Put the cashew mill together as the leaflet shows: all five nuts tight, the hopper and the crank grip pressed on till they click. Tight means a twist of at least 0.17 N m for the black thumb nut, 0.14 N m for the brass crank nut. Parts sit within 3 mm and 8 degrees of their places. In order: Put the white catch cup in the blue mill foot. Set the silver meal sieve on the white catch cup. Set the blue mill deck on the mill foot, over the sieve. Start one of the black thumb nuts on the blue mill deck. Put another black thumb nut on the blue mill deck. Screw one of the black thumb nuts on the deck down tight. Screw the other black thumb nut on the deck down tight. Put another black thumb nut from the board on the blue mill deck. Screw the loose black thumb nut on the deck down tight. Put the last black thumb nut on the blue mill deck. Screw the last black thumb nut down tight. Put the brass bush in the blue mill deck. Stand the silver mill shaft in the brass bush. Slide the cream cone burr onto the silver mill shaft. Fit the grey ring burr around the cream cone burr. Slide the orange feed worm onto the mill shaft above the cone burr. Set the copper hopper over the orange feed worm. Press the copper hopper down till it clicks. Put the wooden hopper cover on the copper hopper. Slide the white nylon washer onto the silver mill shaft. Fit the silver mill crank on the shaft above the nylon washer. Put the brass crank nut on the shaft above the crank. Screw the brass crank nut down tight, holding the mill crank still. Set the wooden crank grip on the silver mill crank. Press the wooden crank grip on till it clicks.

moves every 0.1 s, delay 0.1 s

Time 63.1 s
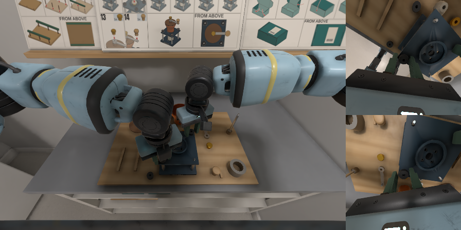C546 R518596318500600501413501450032e589525294 L491597290500600500587500550031e415528294 E500546

R500501500499442500500 L500501500500442500500
R500500500500441500500e502505501 L500500500500441500500e502491498
R500500500500441500500 L500500500499441500500
R500499500500441500500e502504500 L501499500500441500500
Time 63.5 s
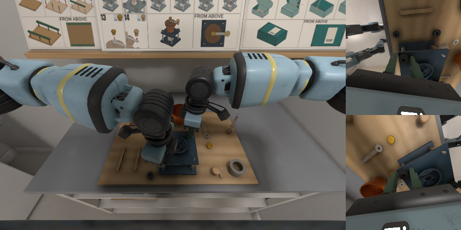C546 R518596317500600501494501400032e590528295 L491597290500600500506500600031e416525293 E500546

R500500500500441500500 L500500500500441500500
R500500500500441500500e501503500 L500500500500441500500e501492499
R500501500500442500500 L500500500499441499500
R500500500500443500500 L500499500500443499500
